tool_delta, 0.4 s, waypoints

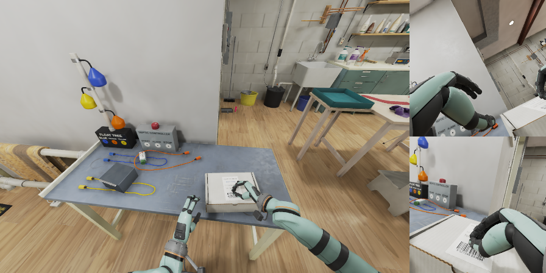R 121 549 307, -66 72 22, -2 -31 95, 0, tips 14 37 101, 17 46 103, 4 51 104. L -30 495 220, 40 50 77, 10 81 -58, 45, tips 13 -11 105, 18 -68 106, 3 -68 105. Base. Camera 646, -1 62 78, 100 1 0

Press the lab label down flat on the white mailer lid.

R472525437500500500544t499474503i500521502m500516501 L501500499500500500499t500500500i500500500m500500500 B500500500
